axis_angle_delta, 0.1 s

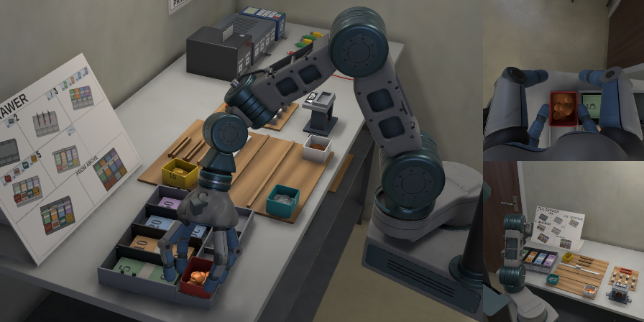R 336 486 77, -14 46 -87, 89 -33 -32, 82, tips 0 -50 158, 50 0 157, 0 51 158, -50 0 157. Camera -261 1213 909, 49 -69 -53, -80 -60 4

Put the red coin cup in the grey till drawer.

position: 0.2 0.0 -0.3; rotation: 0.54 0.84 -0.01 3.0; gripper: 6.7; thumb: 0.0 0.0 0.0; index: 0.0 0.0 0.1; middle: 0.0 -1.4 -0.3; ring: 1.3 0.0 -0.2
